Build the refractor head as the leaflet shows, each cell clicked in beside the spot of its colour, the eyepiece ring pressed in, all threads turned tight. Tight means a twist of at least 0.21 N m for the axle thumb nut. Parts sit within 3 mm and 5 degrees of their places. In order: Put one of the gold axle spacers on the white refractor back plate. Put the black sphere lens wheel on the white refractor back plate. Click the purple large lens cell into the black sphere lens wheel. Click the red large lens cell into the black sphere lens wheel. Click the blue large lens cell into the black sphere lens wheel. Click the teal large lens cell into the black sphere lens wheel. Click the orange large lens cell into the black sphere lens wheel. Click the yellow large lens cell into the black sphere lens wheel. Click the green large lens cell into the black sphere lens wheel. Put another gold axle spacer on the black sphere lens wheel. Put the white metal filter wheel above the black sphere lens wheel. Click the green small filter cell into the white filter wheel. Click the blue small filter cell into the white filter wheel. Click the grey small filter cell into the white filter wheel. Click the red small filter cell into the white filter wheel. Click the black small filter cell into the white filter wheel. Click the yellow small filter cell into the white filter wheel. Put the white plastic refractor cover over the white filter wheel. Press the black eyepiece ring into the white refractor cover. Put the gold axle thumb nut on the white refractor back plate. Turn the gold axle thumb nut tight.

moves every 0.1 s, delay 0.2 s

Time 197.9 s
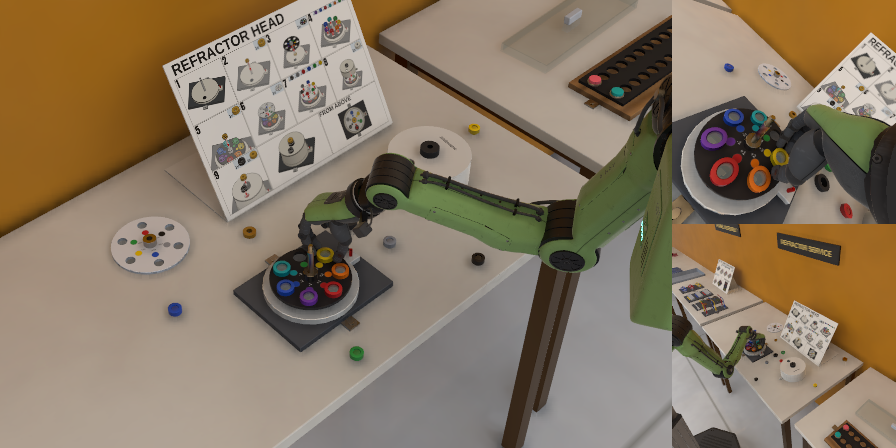C545 R497809545500600500414500551029t515525624i524569626m506568625r490542556e590774520

Rr500499505
Rr500499505
Rr500499505
Rt500505500i500495500m500496500
Ri500494500
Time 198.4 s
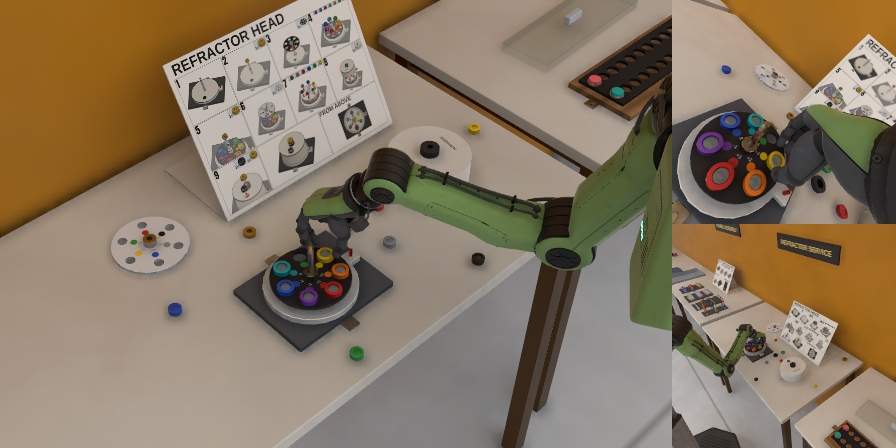C545 R497807545500600500414500551031t515524624i524570626m506569625r490541562e589773521

Rt500505500i500494500m500495500
Rt500505500i500494500m500495500
Rt500504500i500494500m500495500
Rt500504500i500494500m500495500
Rt500505500i500493500m500495500
